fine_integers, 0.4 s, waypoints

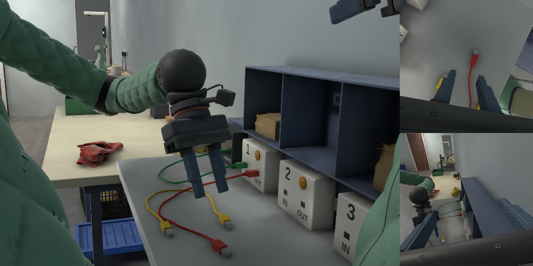R 603 -312 374, 34 93 -16, 93 -31 20, 110. L 496 -87 87, 5 -45 -89, -100 -10 -1, 37. Camera 174 -656 327, 46 86 -22, 89 -46 1
60312,-31161,37378,-15253,-13080,-14883,11000,49585,-8736,8655,20653,-18781,5019,3668

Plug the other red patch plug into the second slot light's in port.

60275,-31135,37382,-15264,-13093,-14871,11000,48217,-10054,8655,19551,-19738,4660,3668
